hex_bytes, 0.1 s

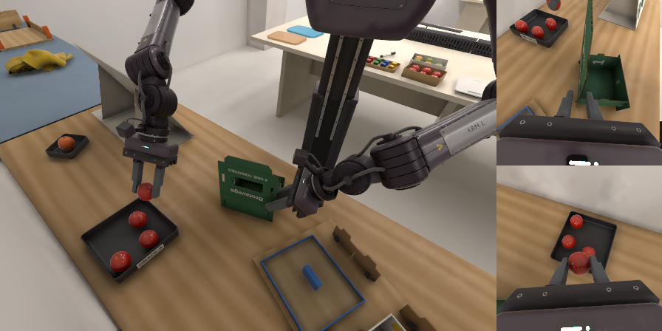R -232 462 395, -18 83 -52, -96 -4 28, 40. L 71 488 387, -66 71 24, 34 0 94, 24. Base. Camera 1373, 1 69 72, 100 -2 0

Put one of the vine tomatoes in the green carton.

6EF76273A7CB7EC813A5B800800800800800800C82800800800
